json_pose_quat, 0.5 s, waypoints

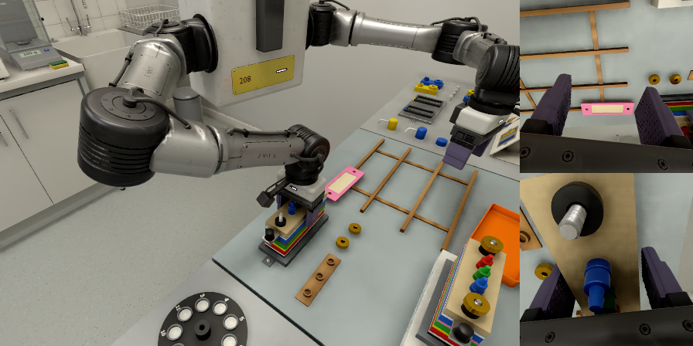R 389 -124 930, 0 0 -100, -97 -26 0, 68. L 570 153 1079, 0 0 -100, 0 -100 0, 68. Base. Camera 733 -476 1418, -64 46 -62, 58 81 0
{"right": {"position": [0.389, -0.124, 0.930], "rotation": [0.001, 0.793, -0.609, 0.001], "gripper": 0.068}, "left": {"position": [0.570, 0.153, 1.079], "rotation": [0.001, -1.000, 0.001, 0.001], "gripper": 0.068}, "base": [0.000, 0.000, 0.000]}

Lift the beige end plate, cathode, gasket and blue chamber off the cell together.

{"right": {"gripper": 0.017}, "left": {"position": [0.569, 0.153, 1.079]}}
